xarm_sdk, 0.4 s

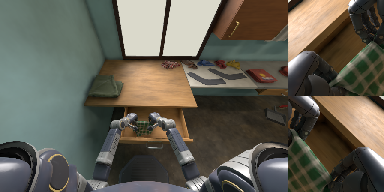R 429 -56 730, 2 16 -99, 93 37 8, 0, tips 15 40 124, 21 55 126, 4 54 125, -12 48 122, -28 49 110. L 428 69 723, 2 -16 -99, -92 38 -8, 0, tips 15 -37 125, 22 -52 126, 2 -51 127, -12 -47 122, -27 -49 109. Base. Head 0 52. Camera 107 0 1487, 62 0 -79, 0 -100 0
right.set_servo_cartesian([428.9, -56.2, 730.1, 175.5, -8.1, 112.4])
right.set_gripper_position(0)
right.move_thumb(14.9, 40.5, 123.8)
right.move_index(20.8, 55.3, 125.9)
right.move_middle(3.8, 53.9, 125.4)
right.move_ring(-12.3, 48.1, 121.9)
right.move_little(-27.6, 49.5, 109.7)
left.set_servo_cartesian([428.1, 69.0, 722.5, -175.5, -8.1, -113.0])
left.set_gripper_position(0)
left.move_thumb(15.0, -36.7, 125.3)
left.move_index(21.6, -52.4, 126.3)
left.move_middle(1.9, -50.5, 126.8)
left.move_ring(-12.4, -47.3, 121.8)
left.move_little(-27.3, -48.9, 109.4)
base.move(0.0, 0.0, 0.0)
head.move(0.1, 51.9)

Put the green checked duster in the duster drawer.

right.set_servo_cartesian([449.9, -56.1, 704.9, 177.3, -8.0, 112.2])
right.move_thumb(20.2, 74.5, 104.8)
right.move_index(19.3, 33.9, 115.6)
right.move_middle(4.8, 42.7, 119.8)
right.move_ring(-12.1, 48.5, 121.6)
right.move_little(-27.6, 49.4, 109.7)
left.set_servo_cartesian([449.2, 69.2, 699.9, -177.9, -8.0, -112.7])
left.move_thumb(20.5, -77.9, 103.1)
left.move_index(18.3, -27.3, 113.6)
left.move_middle(5.1, -36.7, 118.8)
left.move_ring(-12.4, -47.1, 121.7)
left.move_little(-27.1, -49.4, 109.4)
base.move(0.1, -0.1, 0.0)
